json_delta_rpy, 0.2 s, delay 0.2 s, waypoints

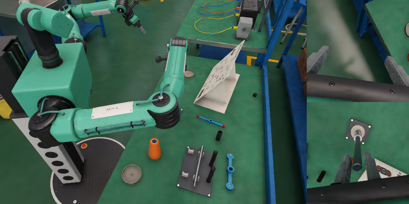R 578 74 240, 0 0 -100, -8 100 0, 26. L 416 598 291, 44 27 -86, 50 -87 -2, 110. Base. Camera 401 -726 921, 5 70 -71, 100 -10 -2

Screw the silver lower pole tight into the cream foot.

{"right": {"position": {"x": 0.2, "y": -0.3, "z": 0.2}, "rotation": {"roll": 0.0, "pitch": 0.1, "yaw": 39.0}}, "left": {"position": {"x": 0.1, "y": -0.1, "z": 0.1}}, "base": {"forward": 0.0, "left": 0.0, "turn_left": 0.1}}
